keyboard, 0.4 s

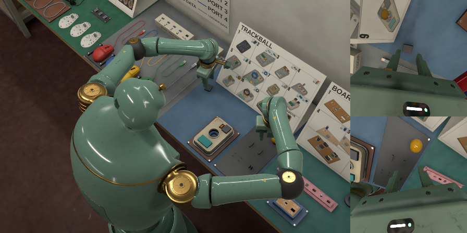R 226 1435 786, 1 100 0, 99 -1 -11, 48. L 7 1486 1109, 1 100 -1, -51 0 -86, 42. Base. Camera 1551, -8 84 53, 100 9 0

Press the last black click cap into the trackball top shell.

L> a1 f11 w5
